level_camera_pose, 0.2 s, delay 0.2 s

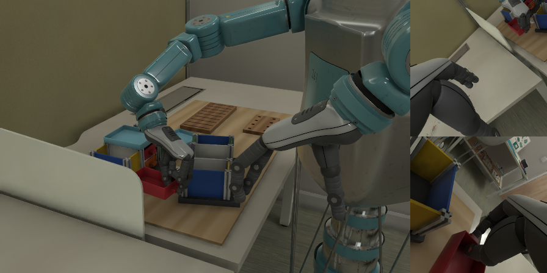R -60 443 726, -8 98 -20, 84 -5 -54, 4, tips 15 33 124, 17 60 125, 6 44 64. L 108 257 396, 0 100 0, 92 0 -40, 96, tips 15 12 123, 21 -106 124, 4 -106 125. Base. Camera 1278, 1 40 92, 100 -2 0
R485611431492598480584495446004t500500500i500500500m500500500 L527564349500600500592500460096t500500500i500500500m500500500 B500500500

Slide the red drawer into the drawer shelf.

R493591440496598479589494455000t501512496i502488496m500501498
